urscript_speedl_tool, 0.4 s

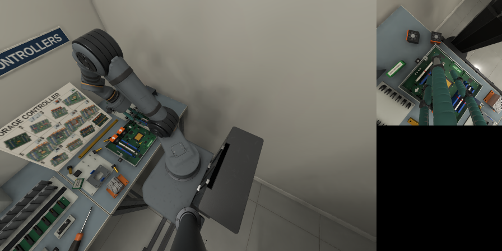R -260 623 420, 44 90 2, 75 -36 -56, 67. Base. Camera 751, 0 86 51, 100 0 0

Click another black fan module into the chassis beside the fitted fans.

speedl(in_tool([0.129, 0.110, 0.149, -0.41, 0.46, 0.78]), a=5)
rq_move(122)
set_base([0.000, 0.000, 0.000])
